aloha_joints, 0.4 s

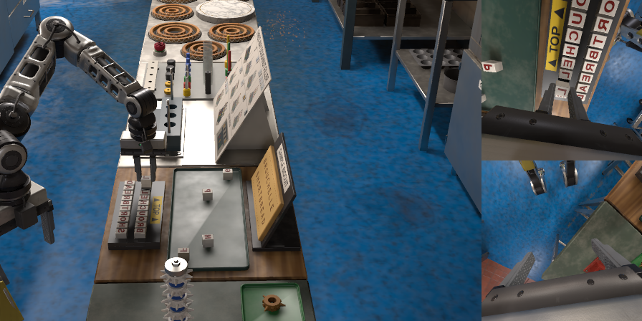R joints 112 14 -87 89 -68 98 -103, 403 -2 230, 0 0 -100, 0 100 0, 110. L joints 48 126 -68 122 103 -66 127, 201 503 72, 0 1 -100, -79 -62 -1, 25. Torso joints 325. Base. Camera 1329 -547 1020, -53 68 -51, 78 62 2
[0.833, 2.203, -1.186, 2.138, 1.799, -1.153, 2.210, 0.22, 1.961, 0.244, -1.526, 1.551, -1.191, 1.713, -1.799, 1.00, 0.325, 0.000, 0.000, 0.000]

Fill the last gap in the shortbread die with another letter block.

[0.830, 2.212, -1.201, 2.148, 1.794, -1.135, 2.250, 0.00, 1.962, 0.244, -1.527, 1.551, -1.192, 1.712, -1.799, 1.00, 0.325, 0.000, 0.000, 0.000]
